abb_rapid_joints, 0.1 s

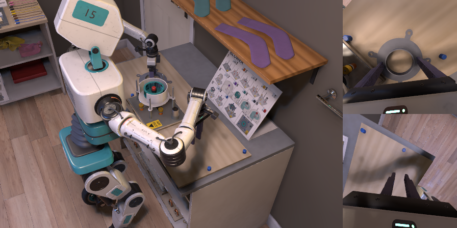R joints 107 73 -100 119 -83 93 -62, 380 -330 946, 0 0 -100, -95 -31 0, 33. L joints 105 52 -122 100 -85 68 14, 464 297 831, 0 0 -100, 50 87 0, 119. Torso joints 333. Base. Camera -227 -1247 2142, 34 64 -69, 89 -46 0
T_ROB_R: MoveAbsJ [106.8,72.6,-100.0,118.8,-82.8,92.9,-62.2], vmax, fine, tool0;
T_ROB_R: g_MoveTo 32.6;
T_ROB_L: MoveAbsJ [104.8,52.5,-122.5,100.2,-84.5,68.2,14.4], vmax, fine, tool0;
T_ROB_L: g_MoveTo 119.4;
Set_torso [333.3];
Set_base [0.0,0.0,0.0];

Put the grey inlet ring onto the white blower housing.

T_ROB_L: g_MoveTo 85.6;
Set_base [-0.2,0.0,0.0];
